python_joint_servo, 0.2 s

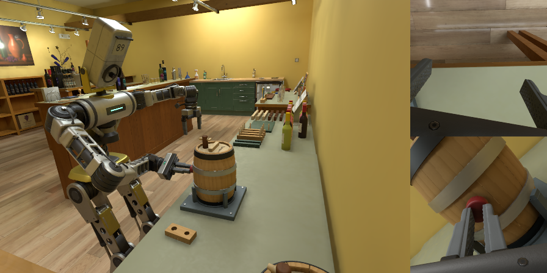R joints 57 14 -110 107 -37 -104 -46, 449 -7 129, 100 -1 0, -1 -86 -51, 13. L joints 95 79 -88 127 95 -95 33, 330 311 202, 0 0 -100, 26 97 0, 110. Torso joints 423. Base. Camera 856 -791 554, -36 88 -31, 93 37 -5
right.servo_j([0.990, 0.253, -1.914, 1.871, -0.646, -1.807, -0.795])
right.gripper.move(0.013)
left.servo_j([1.653, 1.385, -1.527, 2.222, 1.658, -1.661, 0.583])
left.gripper.move(0.110)
torso.move(0.423)
base.move(0.000, 0.000, 0.000)

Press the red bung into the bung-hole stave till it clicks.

right.servo_j([0.947, 0.253, -1.881, 1.875, -0.681, -1.805, -0.835])
left.servo_j([1.652, 1.386, -1.528, 2.223, 1.656, -1.659, 0.583])
